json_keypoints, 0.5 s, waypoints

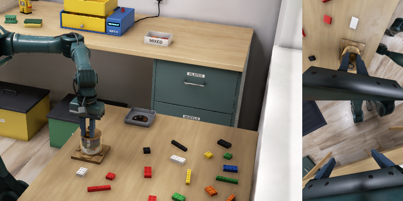R 341 -239 165, 0 0 -100, 0 100 0, 110. L 537 131 106, 0 0 -100, -99 -16 0, 21. Base. Camera 1274 -1007 946, -36 81 -46, 90 43 5
{"right": {"points": [341.2, -239.0, 285.3, 341.3, -304.0, 165.3, 341.3, -174.0, 165.3]}, "left": {"points": [536.5, 130.9, 226.1, 516.6, 128.1, 106.0, 556.8, 134.6, 106.1]}, "base": [0.0, 0.0, 0.000]}

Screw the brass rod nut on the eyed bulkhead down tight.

{"right": {"points": [341.2, -238.9, 285.3, 341.2, -303.9, 165.3, 341.3, -173.9, 165.3]}, "left": {"points": [532.6, 132.1, 226.0, 525.2, 138.9, 106.0, 540.5, 126.0, 106.0]}, "base": [-0.1, 0.1, 0.000]}
